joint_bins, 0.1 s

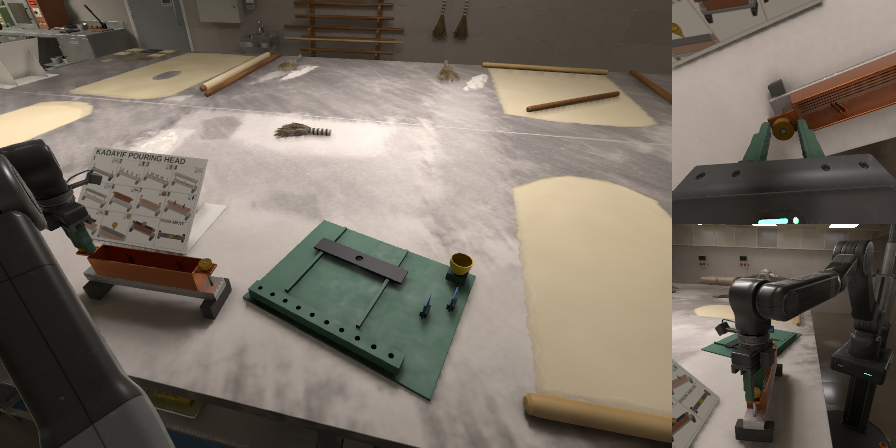R joints 3 60 37 0 83 -108, 754 -105 147, 0 1 -100, -97 -25 0, 36. Torso joints 482. Base. Camera -109 -65 677, 53 -59 -61, -74 -67 0

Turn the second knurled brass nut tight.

128 127 130 127 126 127 1 128 128 128 128
